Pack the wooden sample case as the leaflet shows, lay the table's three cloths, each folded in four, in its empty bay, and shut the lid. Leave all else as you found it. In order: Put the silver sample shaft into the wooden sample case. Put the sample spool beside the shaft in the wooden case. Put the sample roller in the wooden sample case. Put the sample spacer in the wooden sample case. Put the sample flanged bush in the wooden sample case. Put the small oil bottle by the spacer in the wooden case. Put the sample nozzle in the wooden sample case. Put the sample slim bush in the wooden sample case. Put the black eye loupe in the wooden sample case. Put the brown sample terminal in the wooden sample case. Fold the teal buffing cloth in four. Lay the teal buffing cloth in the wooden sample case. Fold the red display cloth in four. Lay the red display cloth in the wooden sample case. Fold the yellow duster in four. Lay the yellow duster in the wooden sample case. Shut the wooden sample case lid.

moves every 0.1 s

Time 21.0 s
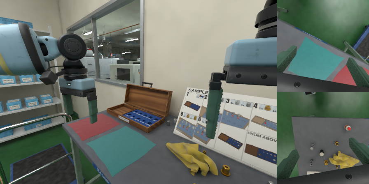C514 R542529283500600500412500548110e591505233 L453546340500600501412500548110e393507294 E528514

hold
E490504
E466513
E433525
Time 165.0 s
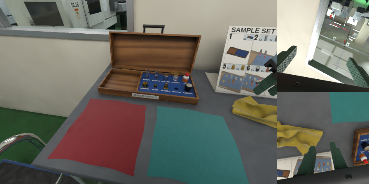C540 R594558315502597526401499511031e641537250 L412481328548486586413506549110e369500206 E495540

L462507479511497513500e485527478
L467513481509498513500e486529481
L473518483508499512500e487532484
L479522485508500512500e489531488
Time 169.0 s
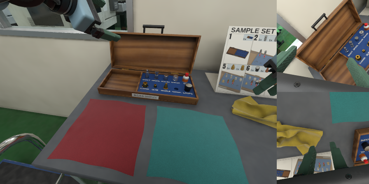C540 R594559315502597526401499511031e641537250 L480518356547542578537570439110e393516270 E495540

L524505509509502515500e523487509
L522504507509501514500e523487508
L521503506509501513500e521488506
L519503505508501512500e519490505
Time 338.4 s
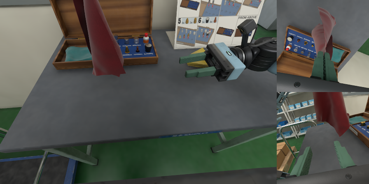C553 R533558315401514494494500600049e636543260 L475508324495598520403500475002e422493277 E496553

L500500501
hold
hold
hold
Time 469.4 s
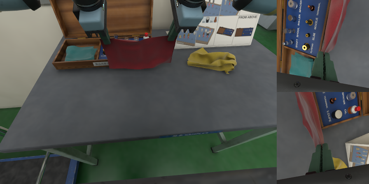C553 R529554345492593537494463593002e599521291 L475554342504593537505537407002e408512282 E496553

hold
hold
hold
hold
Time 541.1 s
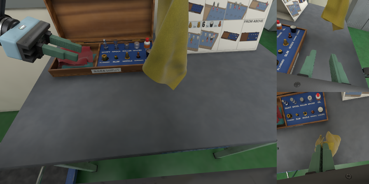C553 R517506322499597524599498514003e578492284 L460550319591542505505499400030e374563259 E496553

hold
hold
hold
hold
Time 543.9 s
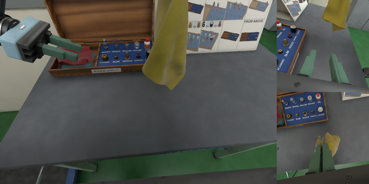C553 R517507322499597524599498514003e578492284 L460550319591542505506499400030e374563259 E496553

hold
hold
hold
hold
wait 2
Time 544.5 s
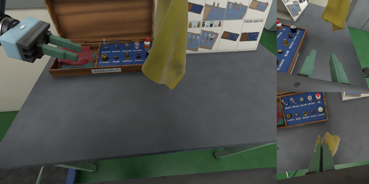C553 R517507322499597524599498514003e578492284 L460550319591542505506499400030e374563259 E496553

hold
hold
hold
hold
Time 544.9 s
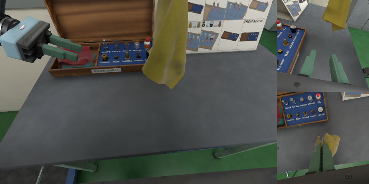C553 R517507322499597524599498514003e578492284 L460550319591542505506499400030e374563259 E496553

hold
hold
Le495491498
Le491482496
Le490480494
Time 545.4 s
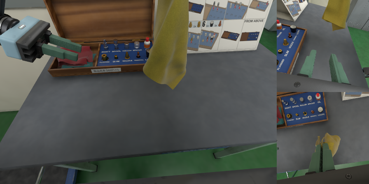C553 R517506322499597524599498514003e578492284 L460549319591542505505499400030e373559258 E496553

Le492480495
Le492480494
L500500500e494481496
Le494482495
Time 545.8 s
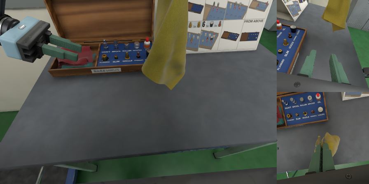C553 R517506322499597524599498514003e578492284 L460549319591542505506499400030e369551256 E496553

Le496482497
Le496483496
Le497486497
hold
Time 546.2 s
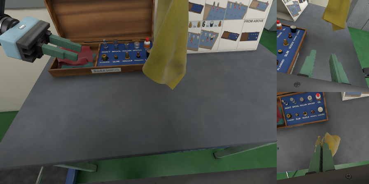C553 R517506322499597524599498514003e578492284 L460549319591542505506499400030e368544255 E496553

hold
hold
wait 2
R499500500500499500500 L501500500
R499500500500497499500 L503500500
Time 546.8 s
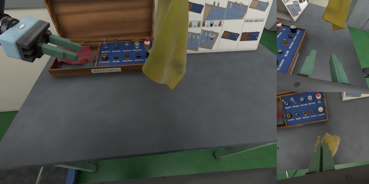C553 R516506322499597524599498515003e578491284 L460549319591542505505499400030e368544255 E496553

R500500500500495499500 L505500499
R500500500500493498500 L506500499
R500500500500491498500 L508500499
R499500500500489497500 L510500499
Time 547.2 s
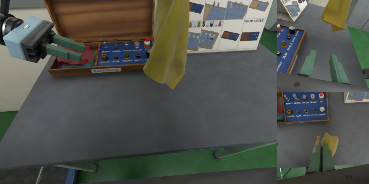C553 R516506322499597523596495527003e578492284 L464549318591542505506499400030e369544256 E496553

R499500500501488497500 L511500498501500499500
R499500500501488497500 L511500498
R499500500500488497500 L511501498500500499500
R499500500500487497500 L511501499
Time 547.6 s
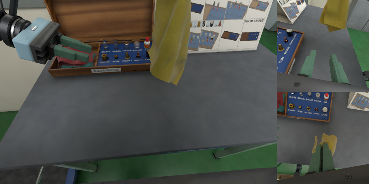C553 R516506322499597524589490544003e577492285 L468549318591541505505499400030e370544258 E496553

R499500500500487497500 L511500499500499499500
R500500500500488497500 L511500498
R499500500500488497500 L511500498500500499500
R499500500500488497500 L511500498
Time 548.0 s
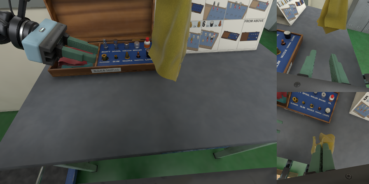C553 R516506322499597524581487558003e577493285 L472549317592540505506499400030e371544259 E496553

R499500500500488497500 L511500499
R499500500500488497500e500498499 L511500499500500499500
R499500500500488497500 L511501498
R499500500501487497500 L511501498
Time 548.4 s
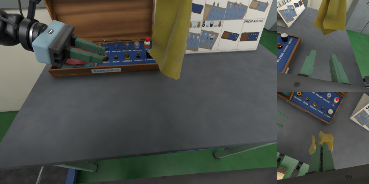C553 R515506322499597524566483573003e577493285 L478550316592539505506499400030e373545262 E496553

R499500500500487497500 L511501499501500499500
R500500500500488497500 L511500499
R499500500500488497500 L511500498500500499500
R499500500500488497500 L511500498
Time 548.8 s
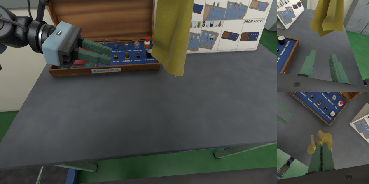C553 R515506322499597524551480584003e576494286 L483550316593537505506500400030e374545264 E496553

R499500500500488497500 L511500498
R499500500501487497500 L511500498500500499500
R499500500501487497500 L511500499e504496505
R499500500500488497500 L510501499
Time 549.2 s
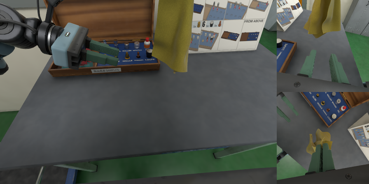C553 R514506322499597524535478591003e576494286 L487550315593536505506500400030e376544266 E496553

R499500500500488497500 L510500498501500499500
R499500500500488497500 L511500498
R500500500500488497500 L511500499
R500500500500489498500 L511500499
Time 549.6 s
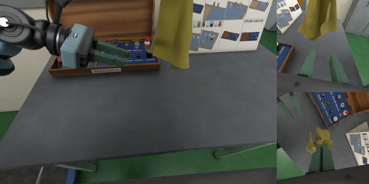C553 R514506322499597524515476596003e575494287 L492550315593536505506500400030e378544268 E496553

R500500500500490498500 L509500499500500499500
R499500500500492498500 L507500498
R499500500500494498500 L505500499
R500500500500496499500 L503500500
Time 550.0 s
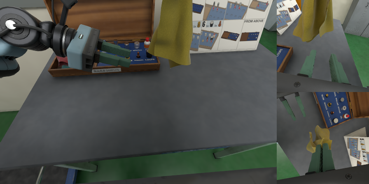C553 R514506322499597524504476597003e575495287 L495550314594535505506500400030e380544270 E496553

hold
R500500500
L500500500
hold
hold
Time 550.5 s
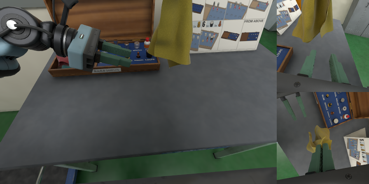C553 R514506322498597524503476597003e575495287 L495550314594535505506500400030e380544270 E496553

hold
hold
hold
hold
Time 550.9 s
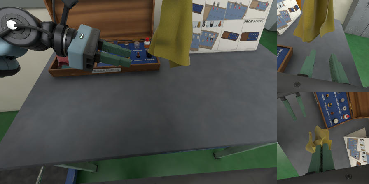C553 R514506322498597524503476597003e575495287 L495550314594535505506500400030e380544270 E496553

hold
hold
hold
hold
hold
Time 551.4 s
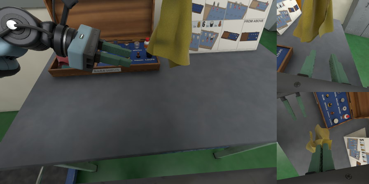C553 R514506322498597524503476597003e575495287 L495550314594535505506500400030e380544270 E496553

L503499501
L507499502
L512498503
L516497505500499500497
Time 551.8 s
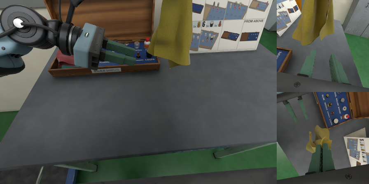C553 R514506322498597524503476597003e575495287 L499549315594535505506500400030e382543272 E496553

L520495507
L524495508499500499500
L526498506
L526502505
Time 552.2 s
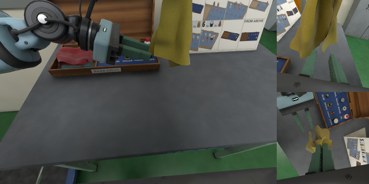C553 R514506322498597524503476597003e575495287 L509548318594534505506499400027e390541278 E496553

L523504503
L518505501
L513504501
L508503501e507495504
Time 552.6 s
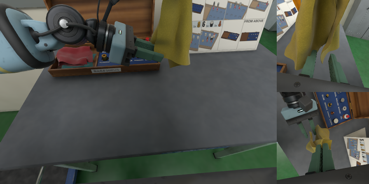C553 R514506322498597524503476597003e575495287 L516550319594534505506499400027e396541282 E496553

L504502500
L501500500
hold
L500500500
hold
L500500500500500500473
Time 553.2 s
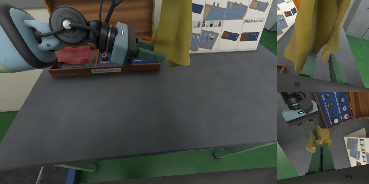C553 R514506322498597524503476597003e575495287 L517550319594534505506499400027e396540283 E496553

L500500500
hold
hold
hold
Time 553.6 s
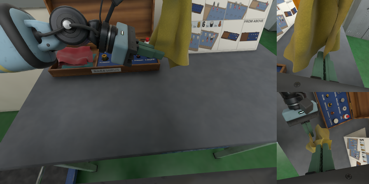C553 R514506322498597524503476597003e575495287 L517550319594534506506499400002e396540283 E496553

hold
hold
hold
hold
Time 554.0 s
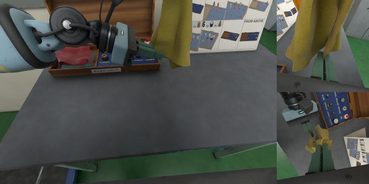C553 R514506322498597524503476597003e575495287 L517550319594534505506499400002e396540283 E496553

hold
hold
hold
hold
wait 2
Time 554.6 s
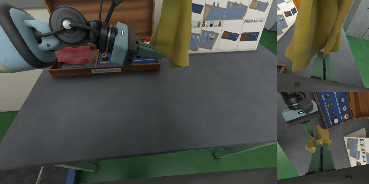C553 R514506322498597524503476597003e575495287 L517550319594534505506499400002e396540283 E496553

hold
hold
hold
hold
hold
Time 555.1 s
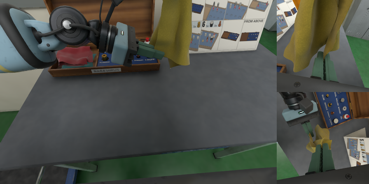C553 R514506322498597524503476597003e575495287 L517550319594534505506499400002e396540283 E496553

R500500500500501500500 L498499500501500501500
R501501500500503501500 L496498500501500502500
R501501500500505501500 L493497500500500503500
R501501500500507502500 L491497500500500504500
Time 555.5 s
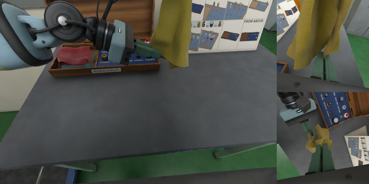C553 R514507322499597524509476597003e575495287 L515549319593537506506500400002e395538282 E496553

R501502500500510502500 L489495501501500505500
R502503501500512502500 L486495501502500506500
R502503501499513503500 L484494501502500507500
R502502501499513503500 L484494501501500507500
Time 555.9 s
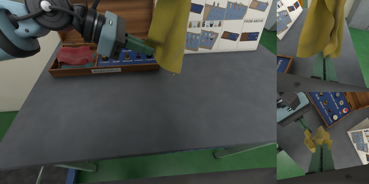C553 R515508323499597523527478594003e576495287 L509547319589545507506503400002e393533280 E496553

R503503501500513503500 L485493501501499507500
R503503501500513503500 L484493501502499507500
R502503500500513503500 L484493500502500507500
R502502501499513503500 L484493501501500507500
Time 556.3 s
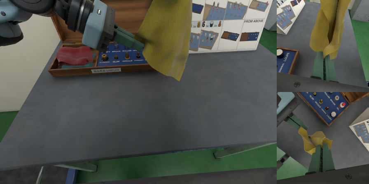C553 R516509323499597524543479588003e577496287 L503545319585553509507506400002e390528277 E496553

R502502501499513503500 L484493501501500507500
R502503501500513503500 L484493501502500507500
R502503500500513503500 L485494501502500507500
R502503500499513503500 L485493501501500507500
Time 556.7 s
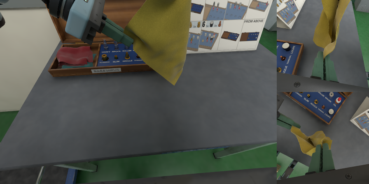C553 R517510323499597523562483576003e579496287 L495541320578562510506509401002e388524275 E496553

R502504501499513503500 L485493501501500507500
R501504501500513503500 L485492501502499507500
R501504501500513503500 L486492501502499509500
R501504501500513503500e504498498 L487492501501499511500e505480495
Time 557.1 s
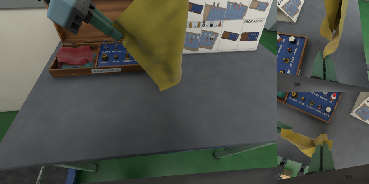C553 R517512323499597523575486565003e580496287 L489538320571569512506511401002e388519273 E496553

R502505501499513503500 L489491501501498512500
R502505501499513503500 L489491502502498512500
R500506501500513503500 L489491502502498512500
R500506501500513503500 L489491502501498512500
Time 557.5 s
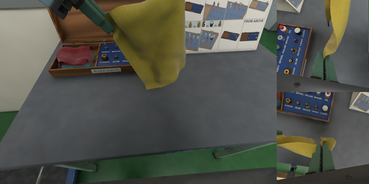C553 R518514324499598522588490546003e581496287 L484534321556581516507515401002e391510271 E496553

R500506500499513503500 L489490501501498512500e509487500
R500506500499514503500 L489490501501499512500e509493503
R500506501500514503500 L489491501501499511500e509497505
R501506501500513503500 L489491502502498511500e510496505
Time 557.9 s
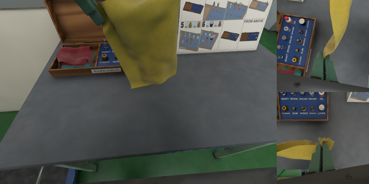C553 R518517324499598522596495527003e582497287 L479530321542589518506517402002e395506272 E496553

R501506501499512503500 L490491502502498512500e510492502
R501505501499512503500 L490491501501498511500e510492502
R500505501500511502500 L491493501501499509500e509495503
R500504501500509501500 L493493501501499508500e507498503
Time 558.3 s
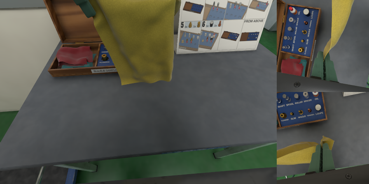C553 R518519325499598521599498513003e583498287 L475527322529594521506520402002e398504274 E496553

R500503501500506501500 L495495500501499506500
R500501500500504501500 L497497501501499504500
R500501500
hold
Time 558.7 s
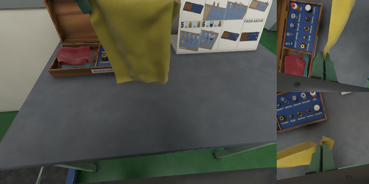C553 R518520325499598521600500506003e583498287 L474525322523595522506521402002e401503274 E496553

hold
hold
hold
hold
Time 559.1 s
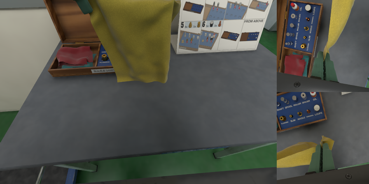C553 R518520325499598521600500506003e583498287 L474525322523595522506521402002e401503274 E496553

hold
hold
hold
hold
